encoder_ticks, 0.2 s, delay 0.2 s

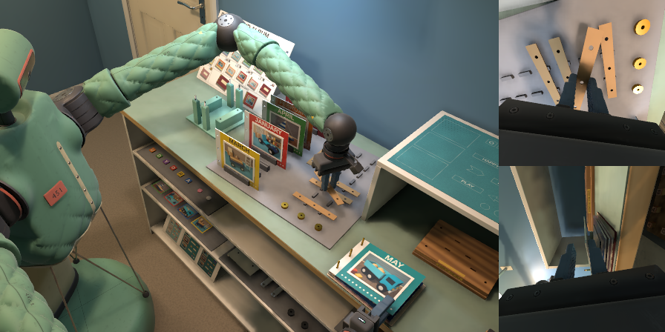R joints 100 38 -122 77 -118 -31 118, 1047 -146 866, 58 81 0, 13 -9 -99, 22. L joints 115 35 -119 87 -69 78 -13, 885 207 888, 0 0 -100, -85 -53 0, 19. Torso joints 462. Base. Camera 822 -704 1758, -14 73 -67, 98 20 1
3180,2475,660,2925,708,1697,3394,22,3359,2445,698,3033,1263,2937,1896,19,462,0,0,2048

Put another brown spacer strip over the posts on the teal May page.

3190,2507,652,2956,700,1694,3391,22,3337,2390,728,3000,1268,2942,1725,0,461,0,0,2048
